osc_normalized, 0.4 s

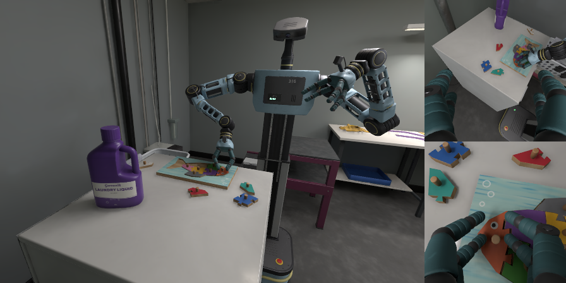R 431 -231 48, 60 10 -79, 17 -99 1, 26, tips 19 -21 131, 19 21 131, -19 21 131, -19 -21 131. L 443 114 382, 34 -69 -64, -85 -52 10, 112, tips 19 66 131, 19 -66 131, -19 -66 131, -19 66 131. Base. Camera 1255 -29 464, -90 -28 -33, -31 95 2

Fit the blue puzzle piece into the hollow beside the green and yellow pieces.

[0.109, 0.095, 0.195, 0.002, 0.002, 0.041, 0.54, 0.000, 0.000, 0.000, 0.000, 0.000, 0.000, 0.000, 0.000, 0.000, 0.000, 0.000, 0.000, 0.000, 0.000, 0.000, 0.000, 0.000, 0.000, -1.00, 0.000, 0.000, 0.000, 0.000, 0.000, 0.000, 0.000, 0.000, 0.000, 0.000, 0.000, 0.000, 0.000, 0.000, 0.000]
